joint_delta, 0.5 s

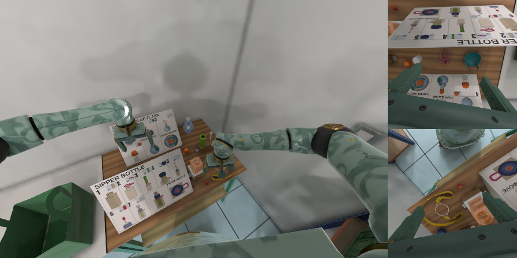R joints 68 36 -102 101 -138 83 -132, 381 -155 1043, 0 0 -100, 0 100 0, 110. L joints 82 36 -97 84 112 -91 84, 491 203 1148, -1 -2 -100, -13 99 -2, 110. Torso joints 587. Base. Camera 96 -9 1628, 70 -8 -71, -12 -99 0

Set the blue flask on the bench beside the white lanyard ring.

L514460501349630409455500 B500500500
